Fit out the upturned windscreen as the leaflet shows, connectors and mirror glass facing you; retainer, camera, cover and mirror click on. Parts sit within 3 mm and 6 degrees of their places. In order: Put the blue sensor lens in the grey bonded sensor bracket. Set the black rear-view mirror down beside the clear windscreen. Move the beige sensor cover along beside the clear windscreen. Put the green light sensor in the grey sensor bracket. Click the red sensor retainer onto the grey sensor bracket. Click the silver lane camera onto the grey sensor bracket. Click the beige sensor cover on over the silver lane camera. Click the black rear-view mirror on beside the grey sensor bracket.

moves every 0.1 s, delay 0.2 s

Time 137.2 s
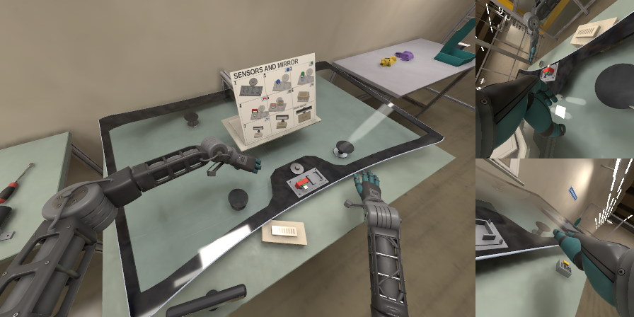C553 R631664324519594529551465579030t556603575i526643597m504653602r482645597e591647203 L511649345511591541403500526051t515486624i521421625m504420626r487420622e412592281

Rt479415545i491473519m502405470r507403485
Rt442414530i495477513m503440450r506425455
Rt450444512r504468451
Rt467471498
Rt487490497m500499496
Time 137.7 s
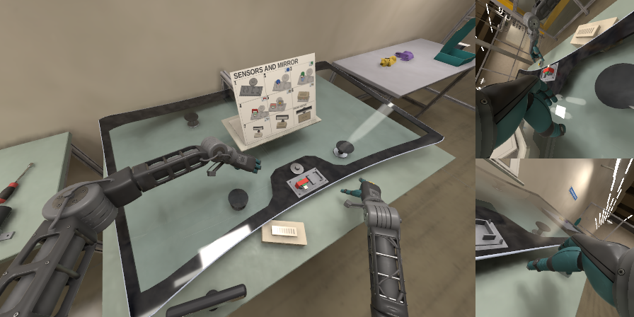C553 R631664324519594529551465579057t537505626i515609622m506545582r490542580e591647203 L511649345511591541403500526051t515486624i521421625m504420626r487420622e412592281

R503500501499500501500t493506500i499495501
R516499507498499507500t497514501i499488501
R531497514498497514500t499514501i500488501
R540496517498497518500t500511500
R541498517497497518500t500504500i500492499
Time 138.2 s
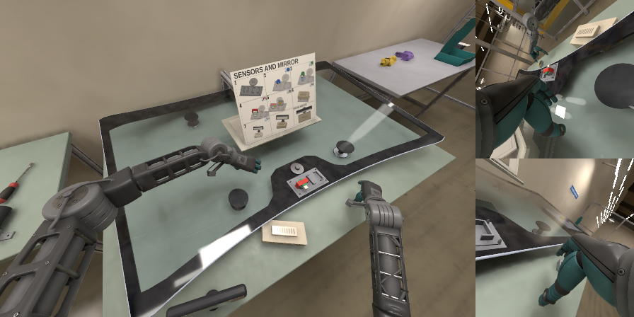C553 R634664325512595528552470580054t515500625i515594626m506543574r490540566e597644208 L510649345511591541403500526051t515486624i521421625m504420626r487420622e412592281

R539503517497497518500t500505500i500498500
R539506517497497517500i500497500
R536508516497497516500t500504500i500497500
R532509514497497514500t500500499i500500499
R520508508498498509500t500507500i500494500
